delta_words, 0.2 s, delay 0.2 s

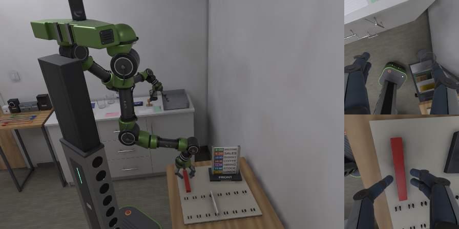R 22 1008 1097, 12 99 12, 99 -13 8, 36, tips 0 -27 146, 12 26 147, -12 26 147. L -158 846 1842, 5 100 5, 95 -3 -30, 126, tips 0 75 145, 12 -74 147, -12 -74 147. Base. Camera 1870, -3 47 88, 100 6 0

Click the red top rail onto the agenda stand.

R down 21 open 1t500499500i500500499m500500500 L right 0 B500500500
